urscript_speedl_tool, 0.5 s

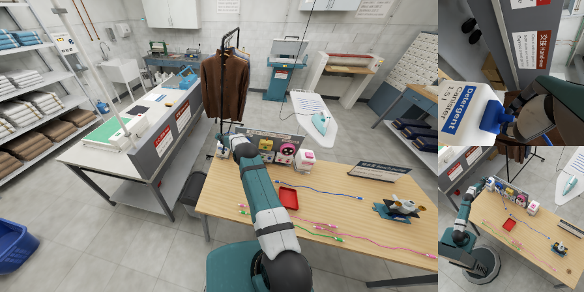R 35 746 858, 40 71 58, -78 -7 62, 4, tips 12 35 124, 16 62 127, 6 45 63. Base. Camera 1726, 0 69 72, 100 0 0

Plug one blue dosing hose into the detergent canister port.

speedl(in_tool([-0.001, -0.003, -0.026, -0.01, 0.00, -0.01]), a=5)
rq_move(233)
set_thumb([-0.005, -0.018, 0.003])
set_index([-0.003, 0.026, 0.005])
set_middle([0.000, 0.000, 0.000])
set_base([0.000, 0.000, 0.002])
